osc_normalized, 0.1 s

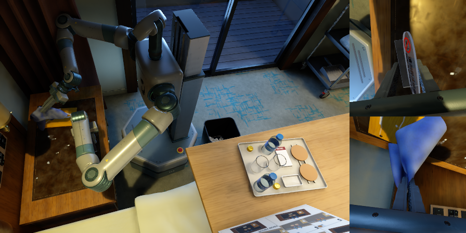R 671 -135 662, 80 15 -57, -19 98 0, 4. L 477 86 538, 1 0 -100, 100 9 1, 41. Base. Camera 345 797 1769, -28 -49 -83, -92 37 9

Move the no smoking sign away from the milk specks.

[0.000, 0.000, 0.000, 0.000, 0.000, 0.000, 0.98, 0.003, 0.000, -0.048, -0.002, -0.008, -0.001, 0.03, 0.000, 0.000, 0.000]
